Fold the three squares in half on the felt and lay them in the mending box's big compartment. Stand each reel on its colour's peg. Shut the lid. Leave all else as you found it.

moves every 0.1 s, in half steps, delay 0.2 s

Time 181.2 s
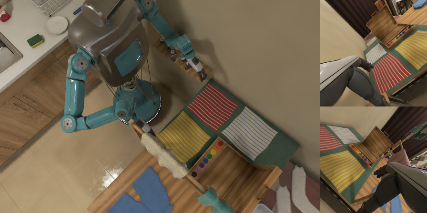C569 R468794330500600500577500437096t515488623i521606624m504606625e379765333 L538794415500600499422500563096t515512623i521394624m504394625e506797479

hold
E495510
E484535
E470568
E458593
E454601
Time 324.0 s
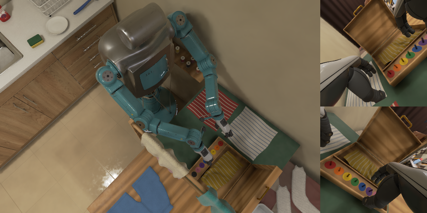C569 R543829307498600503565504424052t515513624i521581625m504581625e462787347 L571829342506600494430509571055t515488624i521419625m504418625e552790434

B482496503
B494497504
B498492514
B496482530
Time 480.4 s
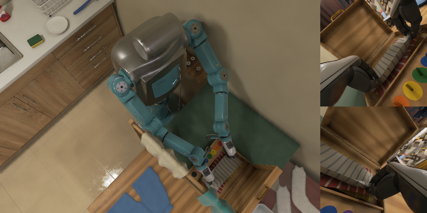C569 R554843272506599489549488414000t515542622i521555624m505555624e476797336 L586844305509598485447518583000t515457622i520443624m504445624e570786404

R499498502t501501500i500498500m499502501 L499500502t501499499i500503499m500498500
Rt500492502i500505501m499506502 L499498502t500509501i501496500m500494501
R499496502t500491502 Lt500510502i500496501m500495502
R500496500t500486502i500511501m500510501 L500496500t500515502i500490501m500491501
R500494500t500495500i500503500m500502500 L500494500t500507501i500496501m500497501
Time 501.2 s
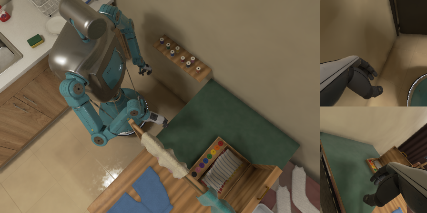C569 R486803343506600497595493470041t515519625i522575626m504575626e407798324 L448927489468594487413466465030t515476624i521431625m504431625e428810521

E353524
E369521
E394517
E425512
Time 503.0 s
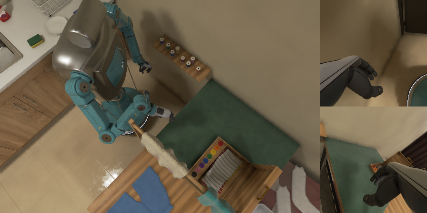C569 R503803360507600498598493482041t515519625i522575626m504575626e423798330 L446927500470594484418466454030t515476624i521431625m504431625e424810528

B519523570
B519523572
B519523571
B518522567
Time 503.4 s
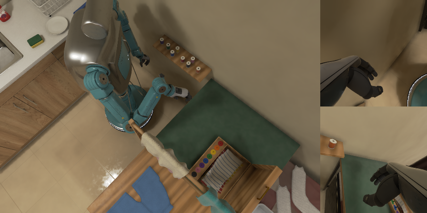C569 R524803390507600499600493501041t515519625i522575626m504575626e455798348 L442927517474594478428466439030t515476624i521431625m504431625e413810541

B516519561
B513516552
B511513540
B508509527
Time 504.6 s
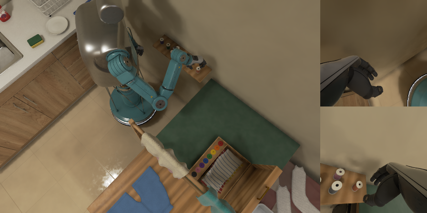C569 R542803433507600501597493525041t515519625i522575626m504575626e485798375 L432927536480594473445466424030t515476624i521431625m504431625e398810552

R513522514
R514526516
R512526516m500501500
R514524516
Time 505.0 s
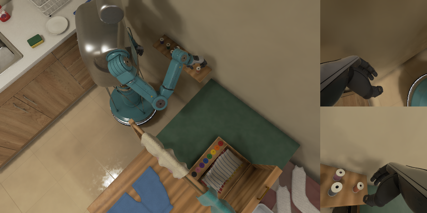C569 R544807435506600501597493525042t515518625i521576626m504575626e484799376 L432927536480594473445466424030t515476624i521431625m504431625e398810552

R514524516
R514524516
R512524516
R508516508
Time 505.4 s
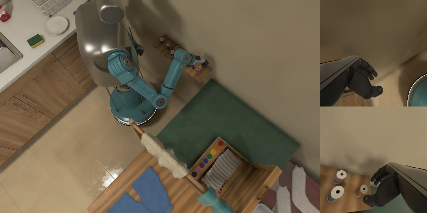C569 R547813439506600501597493525043t515518625i521576626m504576626e484800379 L432927536480594473445466424030t515476624i521431625m504431625e398810552

hold
R500500500
hold
hold
R500508500
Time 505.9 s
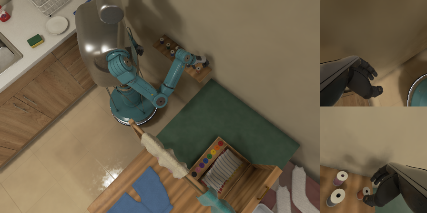C569 R548814440507600501597493525043t515518625i521576626m504576626e484801380 L432927536480594473445466424030t515476624i521431625m504431625e398810552

R500516500
R500522500
R501522498
R499522498
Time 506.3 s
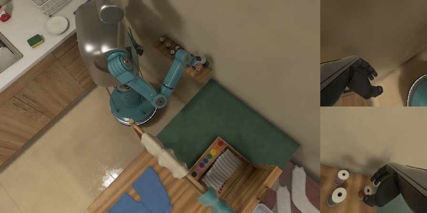C569 R548817440507600501597493525043t515518625i521576626m504576626e483802380 L432927536480594473445466424030t515476624i521431625m504431625e398810552

R498522499
R500522500
R500520500
R500512500
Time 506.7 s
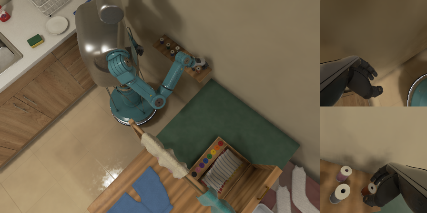C569 R548822440507600501597493525043t515518625i521576626m504576626e481803379 L432927536480594473445466424030t515476624i521431625m504431625e398810552

R500504500
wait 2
Rt500506500i500494500m500494500
hold
Ri500494500m500494500
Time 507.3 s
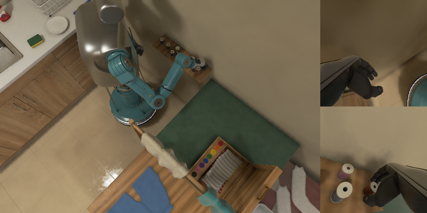C569 R548823440507600501597493525037t515521625i521573626m504573626e480803379 L432927536480594473445466424030t515476624i521431625m504431625e398810552

Rt500505500i500494500m500494500
Rt500504500i500494500m500494500
Rt500505500i500494500m500494500
Rt500505500i500494500m500494500
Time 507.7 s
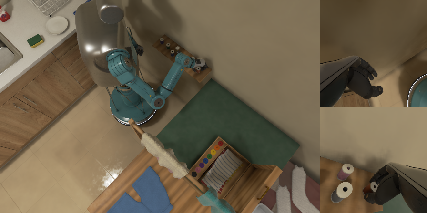C569 R548823440507600501597493525024t515526625i521565626m504566626e480803379 L432927536480594473445466424030t515476624i521431625m504431625e398810552

Rt500500499i500499500m500494500
Rt500502499i500497499m500498499
Rt501507499i500495499
Rt501512498i500493498m500499498
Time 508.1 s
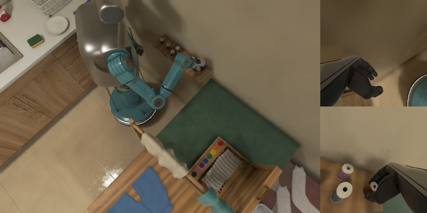C569 R548823440507600501597493525022t515526624i521563626m504561626e480803379 L432927536480594473445466424030t515476624i521431625m504431625e398810552

Rt501509498i500495498
Ri500494498m500497499
hold
hold
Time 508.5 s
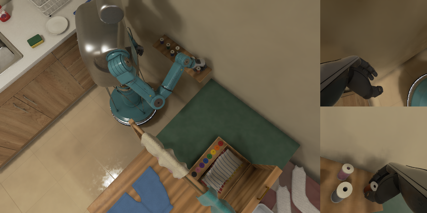C569 R548823440507600501597493525020t515528624i521563625m504562625e480803379 L432927536480594473445466424030t515476624i521431625m504431625e398810552

R500490500t501509498
R500480500
R501476498
R499478496
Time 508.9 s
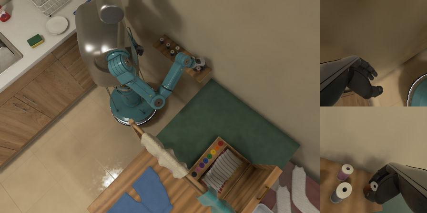C569 R548821440507600501597493525020t515528624i521563626m504562625e481803379 L432927536480594473445466424030t515476624i521431625m504431625e398810552

R502476484500506500500
R504474470500510500500i499493498
R506476454500512500500t501510498
R506478438500512500500
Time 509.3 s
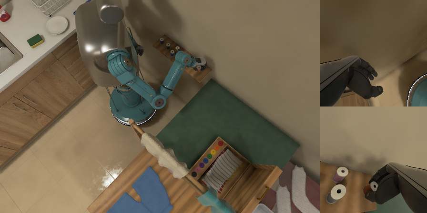C569 R548816436507600501597493521020t515528624i521563626m504562625e482802378 L432927536480594473445466424030t515476624i521431625m504431625e398810552

R509482428500512500500
R510488426500512500500m501497499
R511496426500514500500
R511500426500516500500
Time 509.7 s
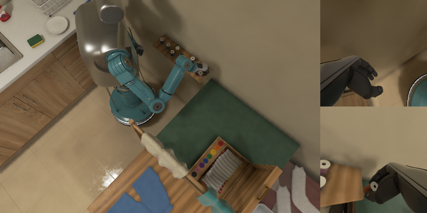C569 R550812422507600501599493513020t515528624i521563625m504562625e480799370 L432927536480594473445466424030t515476624i521431625m504431625e398810552

R513502423500518500500
R515504419500518500500
R517506413500516500500
R518506410498516499500e478480457
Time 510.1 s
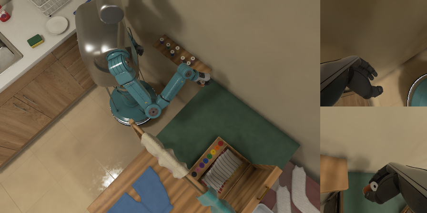C569 R553812405507600500600493500020t515528625i521563625m504562625e475797361 L432927536480594473445466424030t515476624i521431625m504431625e398810552

R519506408498516499500
R519508408500518500500
R519510408500518500500
R519510406498516499500
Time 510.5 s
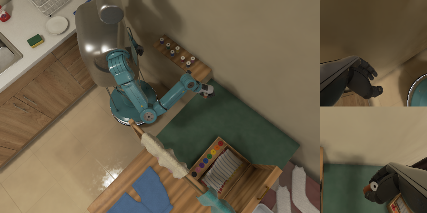C569 R557814383507600499599493486020t515528625i521563625m504562625e470793353 L432927536480594473445466424030t515476624i521431625m504431625e398810552

R519510406500516500500
R521510408500518500500
R520510412498518499500
R519510414498516499500
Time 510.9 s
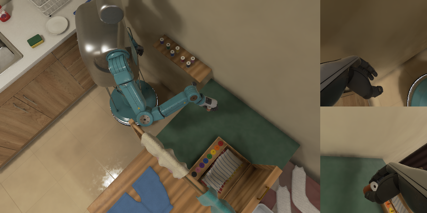C569 R561816363507600499596493474020t515528625i521563625m504562625e468791349 L432927536480594473445466424030t515476624i521431625m504431625e398810552

R517512420500516500500
R518512424500516500500
R517510430498516499500
R515510436498516499500
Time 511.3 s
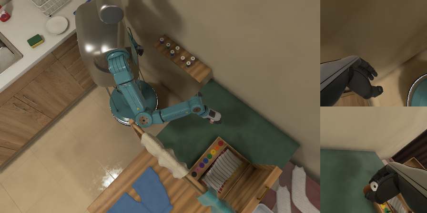C569 R565819345506600498593494463020t515528625i521563625m504562625e468788347 L432927536480594473445466424030t515476624i521431625m504431625e398810552

R513512443498514499500
R514512448498512499500
R513514450500510500500
R513514452501510498500
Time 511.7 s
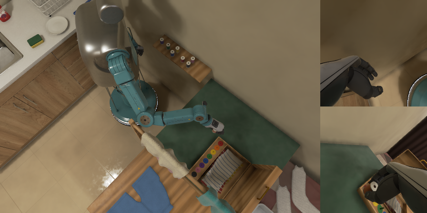C569 R568821333506600497588493454020t515528625i521563625m504562625e471787347 L432927536480594473445466424030t515476624i521431625m504431625e398810552

R510516455499510498500
R511516458498510499500
R510518461500508500500
R512518464500508500500
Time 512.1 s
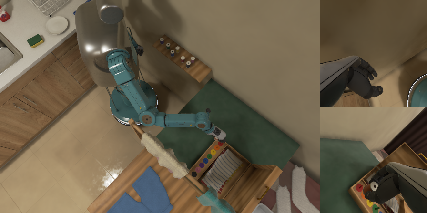C569 R570825323506600496585493448020t515528625i521563625m504562625e474785349 L432927536480594473445466424030t515476624i521431625m504431625e398810552

R509518465498510499500
R510516472498510499500
R505510483
hold
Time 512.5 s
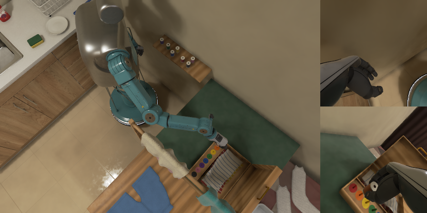C569 R572828317506600496582493443020t515528625i521563625m504562625e479784351 L432927536480594473445466424030t515476624i521431625m504431625e398810552

hold
R500500500
R502502501
R502510501
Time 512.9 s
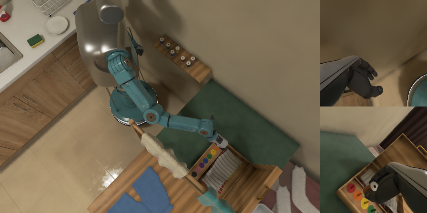C569 R572829316506600495581493442020t515528625i521563625m504562625e479783351 L432927536480594473445466424030t515476624i521431625m504431625e398810552

R501518498
R501522498
R501520498
R501518498
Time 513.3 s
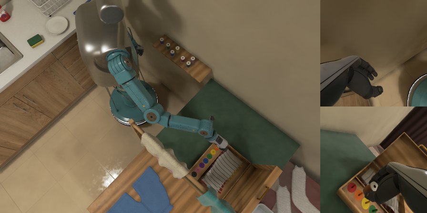C569 R572833316506600495581493442020t515528625i521563625m504562625e480784352 L432927536480594473445466424030t515476624i521431625m504431625e398810552

R500516500
R502516501
R500514500
R500512500
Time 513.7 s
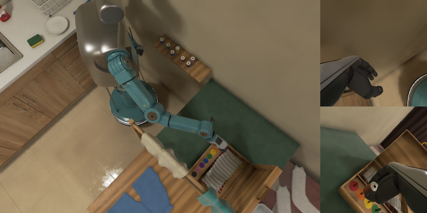C569 R573836316506600495581493442020t515528625i521563625m504562625e481785353 L432927536480594473445466424030t515476624i521431625m504431625e398810552

R500512500
R502510501
R500508500
hold
